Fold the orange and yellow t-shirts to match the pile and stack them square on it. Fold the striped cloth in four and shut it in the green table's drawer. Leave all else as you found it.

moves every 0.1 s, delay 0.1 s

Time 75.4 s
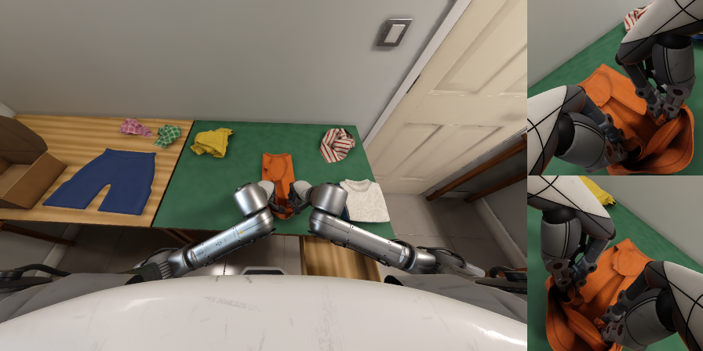C555 R523657326489599492474505597000t517541635i525554636m505557635r489551631e610624261 L502657326511599491476494403000t518454635i526445636m505443634r489449631e421640263 E500556

R499483517497501500500t506541479 L499483517497499500500t505462479e499489534
R499483519497501499500t506541479 L498483520497499500500t505462479e499487534
R499482521496501499500t506541479 L498482521496499500500t505462479e504488530
R499482523495501500500t506541479 L498482522495499500500t505462479
R499483524495501500500t506541479 L498482523495499500500t505462479e505487530
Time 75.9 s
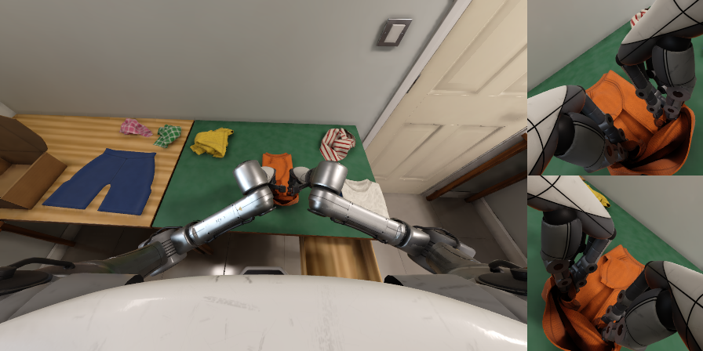C555 R523649335490598486476512596000t517541635i525554636m505557635r489551631e608621274 L502648335511598486477488403000t518454635i526445636m505443634r489449631e423635277 E500556

R500484525495501500500t506541479 L498484525495499500500t505462479e498481535
R499485527495502500500t506541479 L498485528495498500500t505462479e498480534
R499487529495502500500t506541479 L497488529495498500500t505462479
R499490529495502500500t506541479 L497490530495498500500t505462479
R500493530494502500500t506541479 L497493530495498500500t505462479
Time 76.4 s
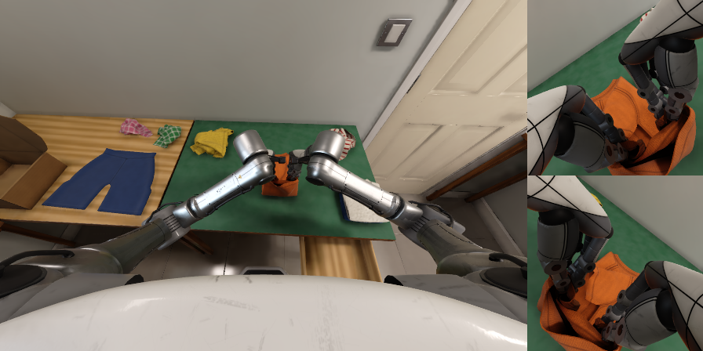C555 R523641348489597476478521595000t517541635i525554636m505557635r489551631e604615288 L501641348511597476480479404000t518454635i526445636m505443634r489449631e424627293 E500556

R499497531494502500500t506541479 L498497531494498499500t505462479e504483524
R499501532495502500500t506541479 L498501531494498499500t505462479e496478527
R499503531495502500500t506541479 L497503531495498499500t505462479e497478525
R499506530495502500500t506541479 L497506530495498500500t505462479
R499509528495502500500t506541479 L497509529495497500500t505462479
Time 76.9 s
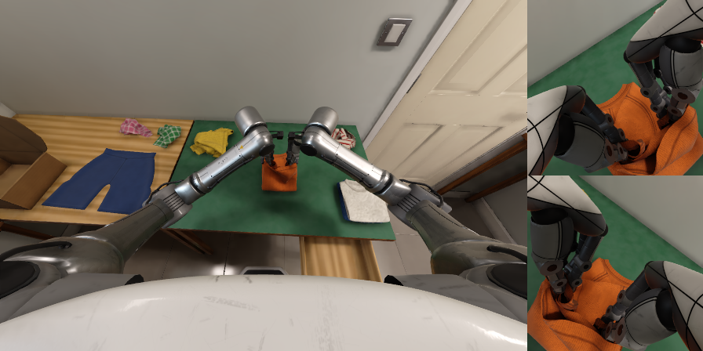C555 R523641366487593465481532593000t517541635i525554636m505557635r489551631e597608302 L500641365513593465483468407000t518454635i526445636m505443634r489449631e426616306 E500556

R500512527495502500500t506541479 L497512527496497499500t505462479
R500513526496502500500t506541479 L497513526496498499500t505462479
R499513524496502500500t506541479 L498515524496498499500t505462479
R500514522497502500500t506541479 L498515523496498500500t505462479e508485515
R500515521497502500500t506541479 L498516521497498500500t505462479e503482517
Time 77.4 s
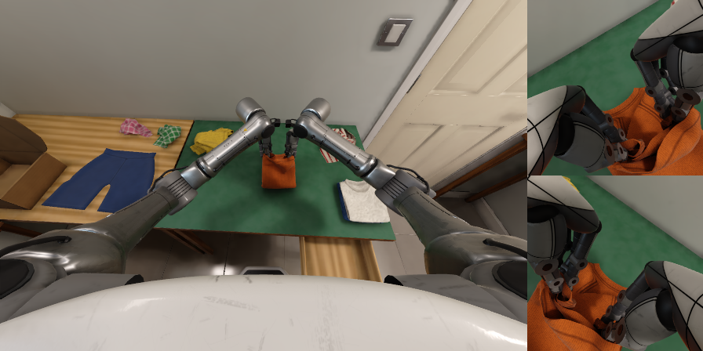C555 R523647378486589457484540590000t517541635i525554636m505557635r489551631e590605308 L499647378515589457485459410000t518454635i526445636m505443634r489449631e430612311 E500556

R500515520497502500500t506541479 L497515520497498500500t505462479e505482516
R499514519497502500500t506541479 L497514519498498499500t505462479e510485512
R499513518498502500500t506541479 L498513517498499499500t505462479
R499512515498501500500t506541479 L498513515498499500500t505462479
R500512514498501500500t506541479 L498512514498498500500t505462479
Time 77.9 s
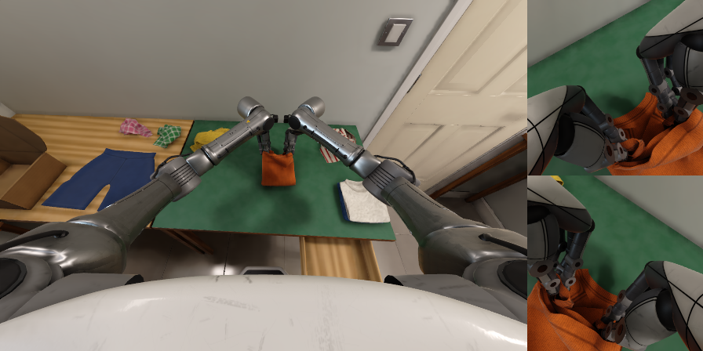C556 R522655389484586451486547587000t517541635i525554636m505557635r489551631e580602315 L499655389517586451487453413000t518454635i526445636m505443634r489449631e436603319 E500556

R500511513498501500500t506541479 L499511513498498500500t505462479
R500509511498501500500t506541479 L499510511t505462479
R499506506t506541479 L499506507500500500500t505462479
R500502502t506541479 L499502502500500500500t505462479
Rt506541479 Lt505462479
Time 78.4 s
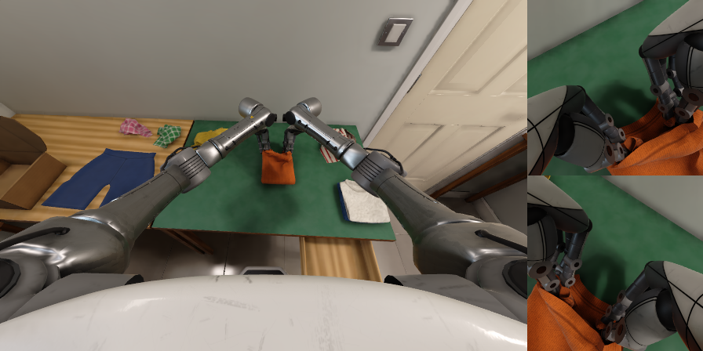C556 R522660394483584448487551585000t517541635i525554636m505556635r489551631e574599318 L498660394517584449489450414000t518454635i526445636m505443634r489449631e441599321 E500556

Rt506541479 Lt505462479
Rt506541479 Lt505462479
Rt506541479 Lt505462479
Rt506541479 Lt505462479
R500499499t506541479 L499499499t505462479
R500500500t506541479 L499500500t505462479
R501502502t506541479 L498502502t505462479
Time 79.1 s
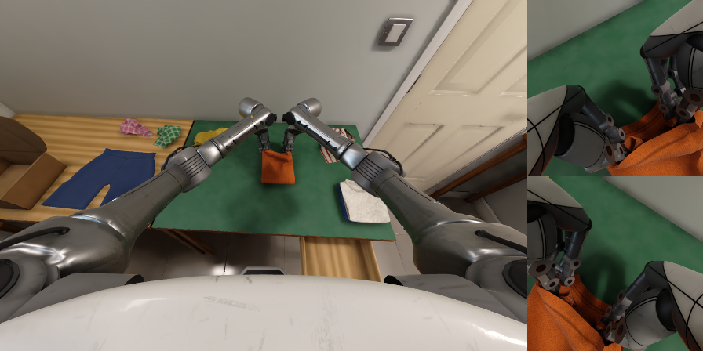C556 R523661395483584448487550586000t517541635i525554636m505556635r489551631e574600319 L498661395517584449489450414000t518454635i526445636m505443634r489449631e442598321 E500556

R502503503t506541479 L498503502t505462479
R502502502500501500500t506541479 L498503502t505462479
Rt506541479 Lt505462479
Rt506541479 Lt505462479
Rt506541479 Lt505462479
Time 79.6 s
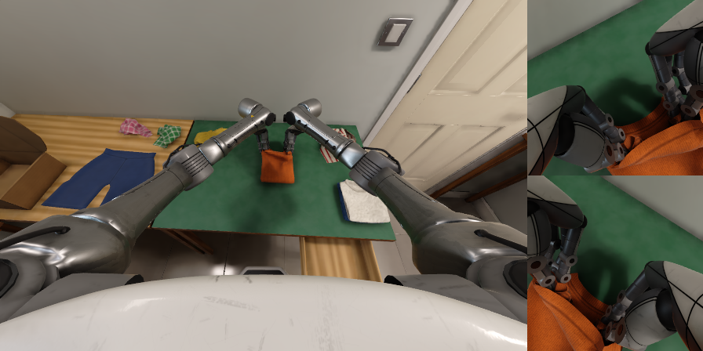C556 R523662396483584448488550586000t517541635i525554636m505556635r489551631e572599319 L498662397517584449489450414000t518454635i526445636m505443634r489449631e443597322 E500556

Rt506541479 Lt505462479
Rt506541479 Lt505462479
Rt506541479 Lt505462480
R499499500501500500500t504533484i495483492m501494496r500504501 L500498499502500500500t503470485i494517492m501505498r500496501
R499498501503500501500t500510495i499504500m501508500r500516502 L500498500503500499500t500494495i498499498m501492500r500488501
R499498501504500501500t497486499i500519500m501519500r500525500 L499498501504500499500t496520500i497480500m501482501r500477501
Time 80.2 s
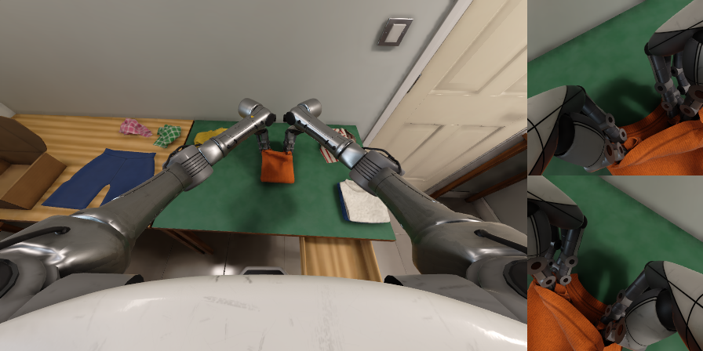C556 R523662397483584449488549586000t517542635i527554636m506558635r489554632e572599319 L498662397517585450489451413000t518453634i529448635m506442634r489446632e443598322 E500556

R500497502505500500500t497479500i498523500r500519499 L499497502504500499500t496526501i497476501m500485501r500477500
R500498502504500500500t496477501i499520499m500515501r500508498 L499497502504500499500t496526501i499479500m500485501
R500498502504500501500t498490500i499509499m500507501r500506499 L499497502504500499500t498511500i499491500m500493501
R500498501504500501500m500503500 L499497502505500500500t500502500m500497500
R500497501505500501500t500501500 L499498501505500500500
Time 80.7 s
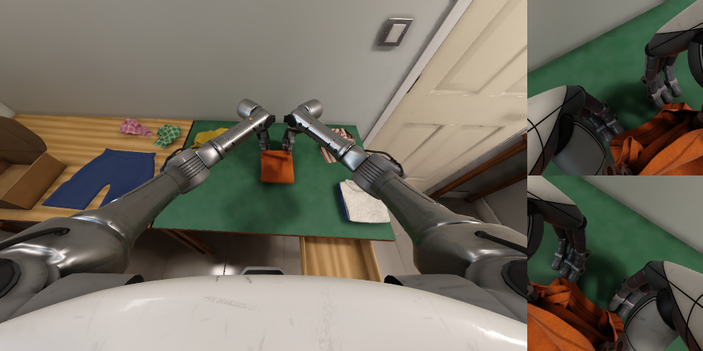C556 R523662399482588456487543590042t514521634i525580635m507580636r489578631e574601318 L498661399519588456488458410042t514479634i525420636m506421636r489421632e440600321 E500556

R500497502505499501500i500499500 L500498501504500499500
R500498502504499500500 L500498501504500499500
R499498502504500500500 L500497502504500499500
R499498501504500501500 L499497502504500499500
R500497501504500501500 L499497502504500499500
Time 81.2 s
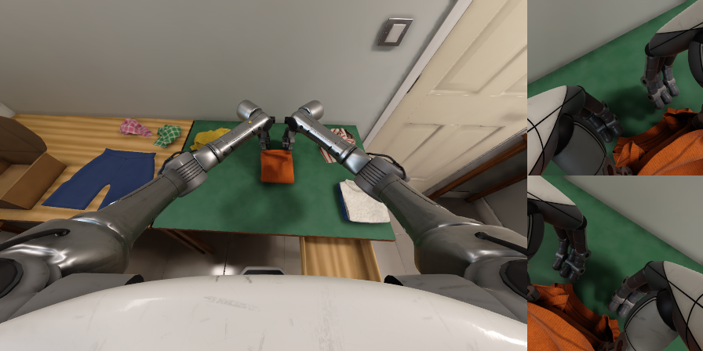C556 R523661401481591463486535593040t514522634i525579635m507579635r489580631e577602316 L498661401520591463488465407041t514478634i525420636m506421635r489421632e438602319 E500556

R500497502504500501500 L500498501504500499500
R499498501503500500500 L500498500503500500500
R499499500502500500500 L499499500502499500500
hold
hold
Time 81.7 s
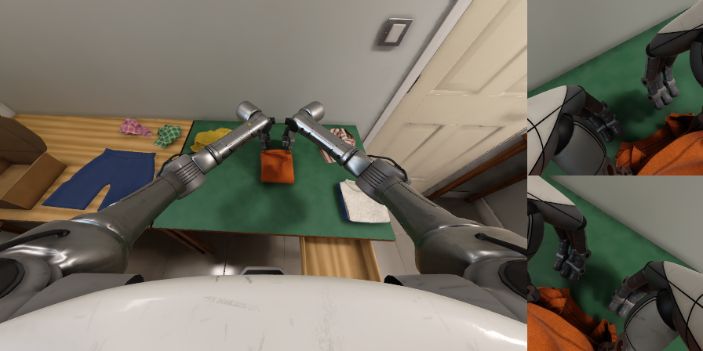C555 R523661402481592467486531594040t514522634i525579635m507579635r489580631e578603315 L498661402520592467488469406041t514478634i525420636m506421635r489421632e437603319 E500556

L499498498
hold
hold
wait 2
R500498507501499500500 L500498508501501500500
R500497516502499500500 L500496517502502500500
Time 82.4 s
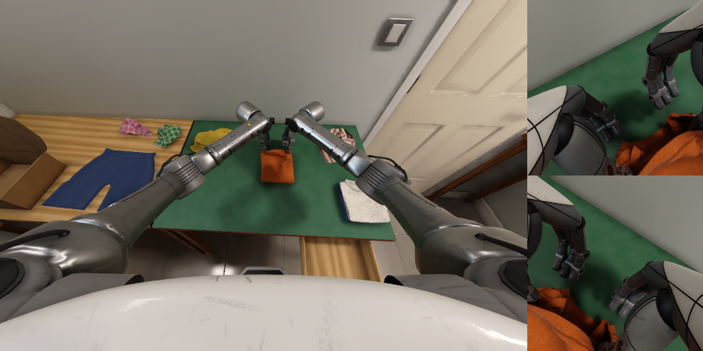C556 R523661402480592467486531594040t514522634i525579635m507579635r489580631e578603315 L498661402520592468488469406041t514478634i525420636m506421635r489421632e437603318 E500556

R500495522503499500500 L500494522503503499500
R501494520503498500500 L499494520503503499500
R501491513503496500500 L496493513504505500500
R501489504503493499500 L494490505505507500500
R503485497502490499500 L491488500506510500500
